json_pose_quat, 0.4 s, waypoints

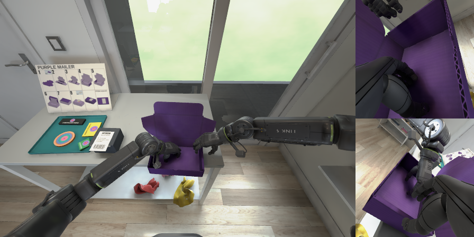R 435 -115 907, 2 8 -100, 16 98 8, 43, tips 12 17 103, 18 72 106, 4 73 105, -10 71 102, -23 74 92. L 457 28 814, 0 1 -100, -48 88 1, 45, tips 12 -12 104, 17 -68 104, 4 -69 104, -11 -71 102, -23 -72 92. Base. Head 0 45. Camera 132 -1 1415, 71 0 -71, 0 -100 0
{"right": {"position": [0.435, -0.115, 0.907], "rotation": [0.007, 0.080, 0.996, 0.038], "gripper": 0.043, "thumb": [0.012, 0.017, 0.103], "index": [0.018, 0.072, 0.106], "middle": [0.004, 0.073, 0.105], "ring": [-0.010, 0.071, 0.102], "little": [-0.023, 0.074, 0.092]}, "left": {"position": [0.457, 0.028, 0.814], "rotation": [0.001, -0.248, 0.969, 0.004], "gripper": 0.045, "thumb": [0.012, -0.012, 0.104], "index": [0.017, -0.068, 0.104], "middle": [0.004, -0.069, 0.104], "ring": [-0.011, -0.071, 0.102], "little": [-0.023, -0.072, 0.092]}, "base": [0.000, 0.000, 0.000], "head": [-0.001, 0.785]}

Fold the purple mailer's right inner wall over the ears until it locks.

{"right": {"position": [0.436, -0.116, 0.910], "rotation": [0.005, 0.083, 0.996, 0.033], "gripper": 0.054, "thumb": [0.013, 0.008, 0.104], "index": [0.018, 0.073, 0.106], "middle": [0.004, 0.075, 0.106], "ring": [-0.010, 0.073, 0.102], "little": [-0.023, 0.076, 0.092]}, "left": {"position": [0.457, 0.030, 0.804], "rotation": [-0.003, -0.248, 0.969, 0.012], "gripper": 0.047, "thumb": [0.012, -0.010, 0.104], "index": [0.017, -0.069, 0.105], "middle": [0.003, -0.070, 0.105]}, "head": [-0.001, 0.784]}
